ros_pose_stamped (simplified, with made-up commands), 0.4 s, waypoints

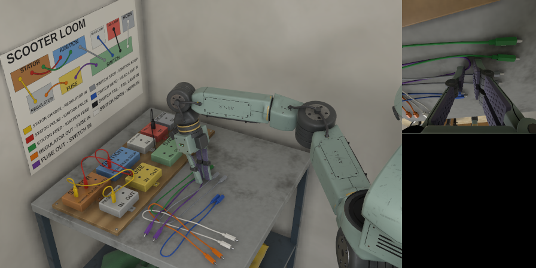R 759 -123 24, -28 1 -96, -4 -100 0, 15. Base. Camera 67 708 892, 53 -64 -56, -77 -64 -1
pose: {position: {x: 0.7592, y: -0.1228, z: 0.0240}, orientation: {x: -0.990, y: 0.021, z: 0.142, w: 0.003}}
gripper: {position: 0.0150}
base: {forward: 0.0000, left: 0.0000, turn_left: 0.000}

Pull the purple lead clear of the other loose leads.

pose: {position: {x: 0.7688, y: -0.1230, z: 0.0223}, orientation: {x: -0.992, y: 0.022, z: 0.124, w: 0.002}}
base: {forward: -0.0001, left: 0.0000, turn_left: 0.000}
